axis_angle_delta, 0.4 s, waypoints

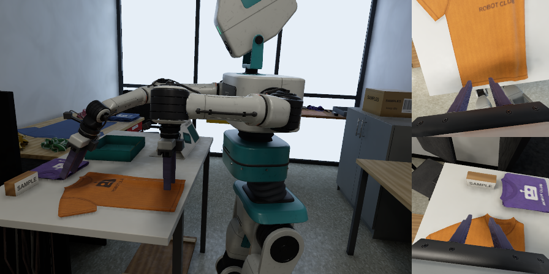R 695 -88 79, 46 -13 -88, -28 -96 -1, 50. L 338 17 72, -1 0 -100, -28 -96 0, 50. Base. Camera 376 982 480, -16 -96 -24, -99 15 4

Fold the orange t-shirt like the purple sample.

right position: -0.3 0.6 -5.9; rotation: -0.03 -0.97 0.23 0.1
left position: -0.1 -0.4 -5.6
base: 0.0 0.0 0.0
